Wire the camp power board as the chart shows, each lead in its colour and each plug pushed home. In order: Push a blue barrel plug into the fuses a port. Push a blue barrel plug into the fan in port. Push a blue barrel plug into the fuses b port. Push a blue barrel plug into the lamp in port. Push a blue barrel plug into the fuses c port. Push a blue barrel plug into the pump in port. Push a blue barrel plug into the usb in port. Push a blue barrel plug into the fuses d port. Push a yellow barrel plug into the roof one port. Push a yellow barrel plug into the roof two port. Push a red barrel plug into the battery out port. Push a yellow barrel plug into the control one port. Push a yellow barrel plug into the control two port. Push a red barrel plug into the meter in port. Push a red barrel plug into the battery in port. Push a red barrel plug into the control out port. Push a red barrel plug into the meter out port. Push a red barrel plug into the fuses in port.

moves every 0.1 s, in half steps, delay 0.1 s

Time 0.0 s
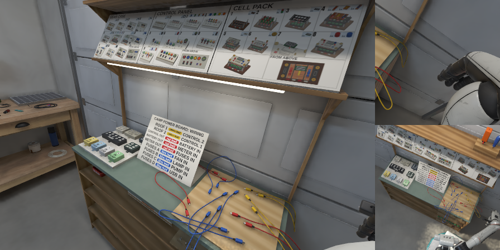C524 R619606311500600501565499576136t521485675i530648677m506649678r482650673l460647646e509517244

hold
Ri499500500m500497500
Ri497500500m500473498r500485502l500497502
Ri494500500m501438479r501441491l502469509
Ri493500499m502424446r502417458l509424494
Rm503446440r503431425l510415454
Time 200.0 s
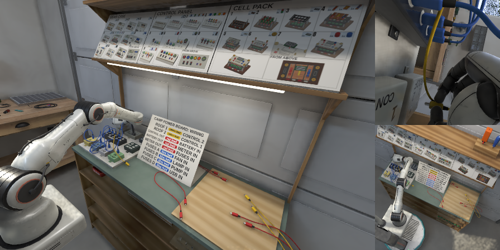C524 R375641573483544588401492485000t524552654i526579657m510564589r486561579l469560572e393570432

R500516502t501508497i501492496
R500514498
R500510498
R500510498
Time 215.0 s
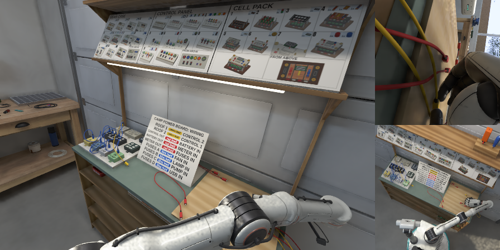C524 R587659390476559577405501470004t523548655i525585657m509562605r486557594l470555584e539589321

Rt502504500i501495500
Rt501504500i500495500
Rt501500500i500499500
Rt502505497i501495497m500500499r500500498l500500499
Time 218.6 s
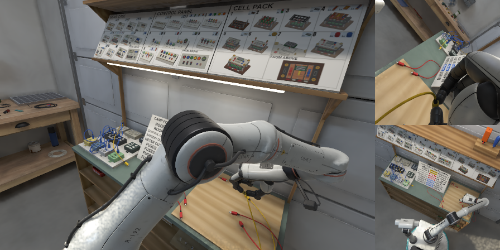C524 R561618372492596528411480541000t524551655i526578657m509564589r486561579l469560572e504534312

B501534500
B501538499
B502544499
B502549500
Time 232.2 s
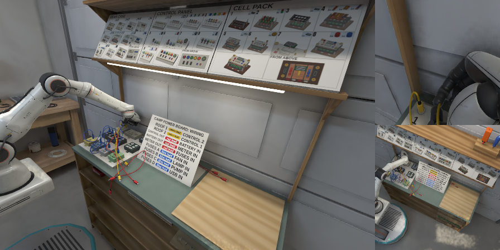C524 R384643568448581527544498590000t524552654i527572656m509561602r486557590l470556581e348544450

R498504499t501507497m500500496r500501496
R498518499i501494497m500500496r500501496l501501497
R496530499t501508497i502493496m500500496r500501496l500501497
R496536499t501509497i502492496m500500496r500501496l500501497
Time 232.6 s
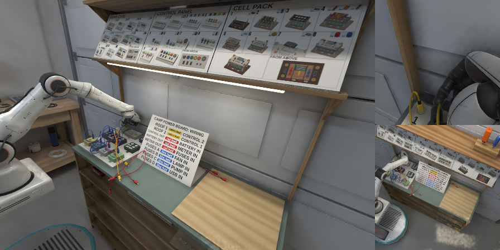C524 R384643568448581528545498589000t525552653i527572655m509561596r486558585l470557577e348544450

R496538499t500511497i501491496m500500496r500501496l500501497
Rt500512497i501490496m500501497
R495524497t500513497m500501497r500502498l500501498
R495512497i501490495m500502498l500501499
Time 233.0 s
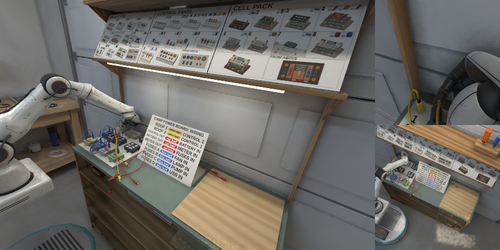C524 R384645568448581528545498589000t526552652i528571654m509562591r486559581l469558573e349545451

R496502499r499502499
R496502499
hold
hold
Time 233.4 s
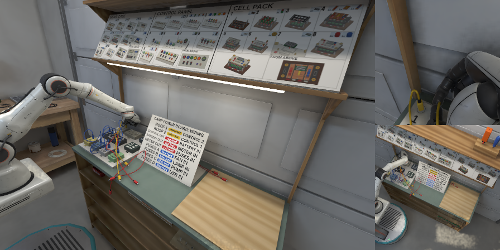C524 R384645568448581528545498589000t526553653i528572655m509564589r486560580l469559572e348545450

hold
hold
hold
hold
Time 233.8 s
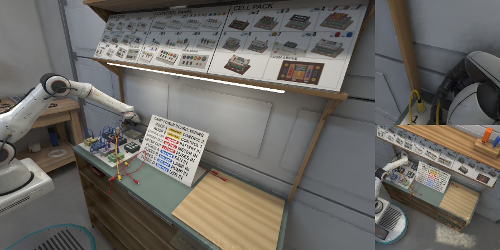C524 R384645568448581528545498589000t526553653i528572655m509564589r485561580l469559572e348545450

hold
hold
hold
R499502496
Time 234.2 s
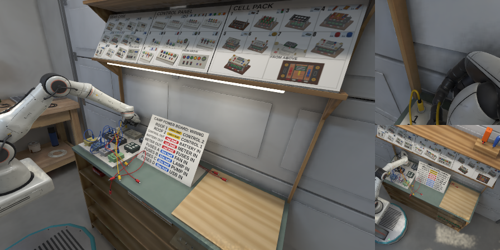C524 R384645568448581528545498590000t526553653i528572655m509564589r485561580l469559572e348545450

R499500496t500509497i501493496m500499502r500500502l501499502
Rt499500499i499505499m500499508r500498506l501498505
R501500498t499493501i498514500m500496512r500497511l501498507
R501498498500502500500t499491502i497516501m499498511r500498506l501497509
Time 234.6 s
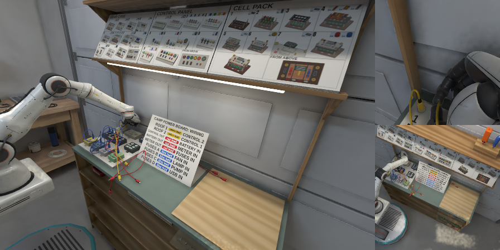C524 R383645568448581527544498590000t525553653i528575655m509562594r486559584l469558576e348544450

R505494495t499491502m499500509r500500503
R517484486501502498500t499493502m500500503r500500503
R532464480503504497500t500498500m500501502l500500502
R536434479506504492500t500501499i499502500r500500503
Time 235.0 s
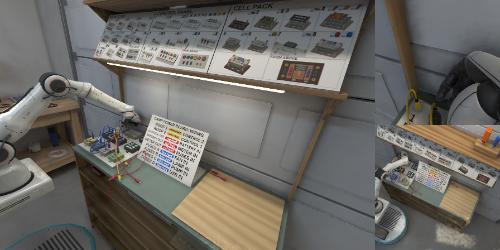C524 R386643566449581529546497589010t524543655i525587656m509561604r486558591l470555584e348544449

R530408480507498486500t500502499i499503500r500500502
R522396470505488476500
R517388459502480467500l501500500
R505418433494476465500i499504501
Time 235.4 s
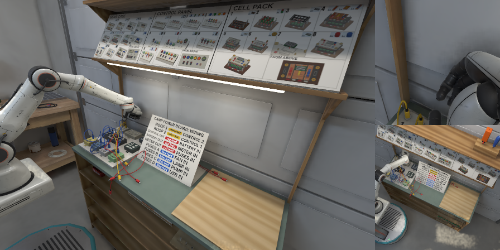C524 R392624560460586531541487590009t524544654i525589656m509561605r486557593l469555585e345536441

R497448412488474468500i500499500
R494466399487474470500
R493478395483472471500
R493486393479472472500
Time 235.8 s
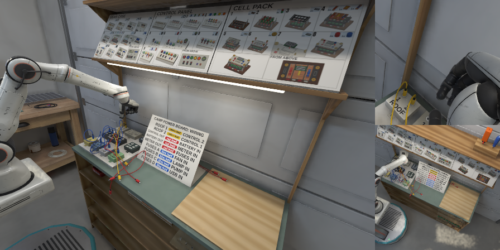C524 R393615541478596519521485597010t524544654i525590657m509561605r486557593l470555585e336526429

R492488391477472473500i500499500
R490488391477472475500
R492488391477472475500
R492488391476472475500
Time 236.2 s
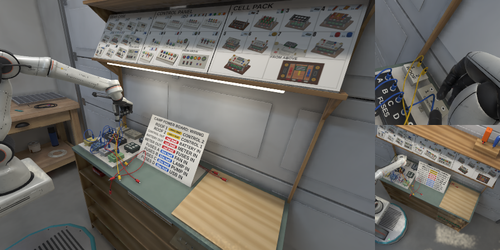C524 R393613517497600503499497600009t524544654i525589657m509561605r486557593l470555585e327520419

R493488393474474475500
R495488392474474475500
R501490393474474477500
R516488395473476480500
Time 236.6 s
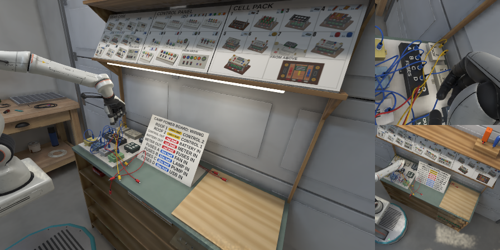C524 R393611493518598488482515597009t524544654i525589657m509561605r486557593l470555585e316517409

R532488400471478480500
R550486410469478481500
R565486421469478481500
R579486434469480483500
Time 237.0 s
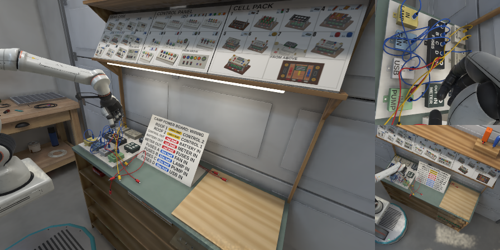C524 R403608472536590474470537588009t524544654i525589657m509561605r486557593l470555585e311516404

R582486447470480485500
R573488460472482488500
R559492470479486489500
R533494482488492493500
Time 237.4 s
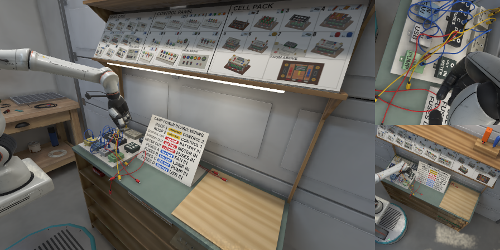C524 R420605461548580464463556574009t524544654i525589657m509561605r486557593l470555585e318517408

hold
hold
R500498500
R500502500498498500500
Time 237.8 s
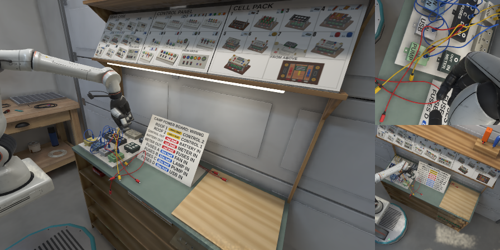C524 R423605460551577462463559571009t524544654i525589657m509561605r486557593l470555585e320518409

R500516502496488507500
R503532503493478514500
R505548505493468522500
R506556507494462526500
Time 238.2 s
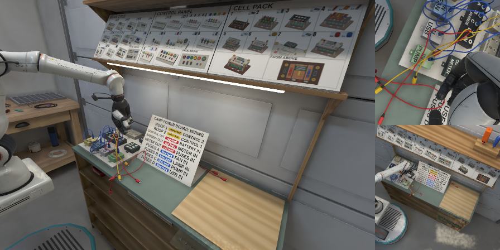C524 R423610461550580465450559564009t524544654i525589657m509561605r486557593l470555585e324518412

R506562507494460528500
R506562509499460529500
R506562507503458528500
R508562506505458528500
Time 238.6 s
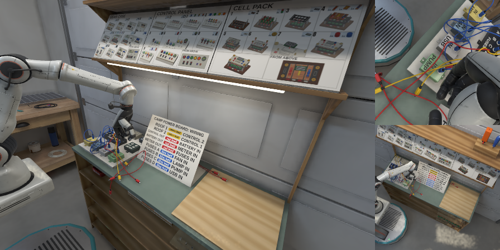C524 R424624463541589478422547542009t524544654i525589657m509561605r486557593l470555585e338524419

R508562506509460529500
R508562506511460528500
R507562504515460527500
R507562504518462524500
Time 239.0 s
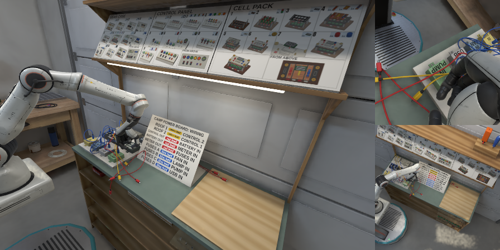C524 R425638466525597495405526515009t524544654i525589657m509561605r486557593l470555585e353533424

R509562502520464524500
R506564501522466524500
R504566501517474519500
R504562499509484512500
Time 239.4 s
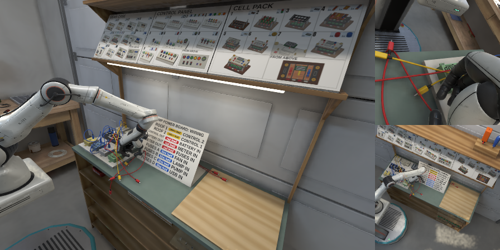C524 R426653468505599515401507491009t524544654i525589657m509561605r486557593l470555585e367546428

R502550500504492507500
R500534500501498504500
R498516500
hold
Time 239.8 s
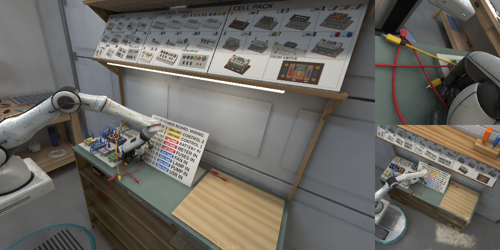C524 R427663468498598517401501485009t524544654i525589656m509561605r486557593l470555585e373555430

hold
hold
R498494500t500502500i500498500
R498490500t500504500i500495500
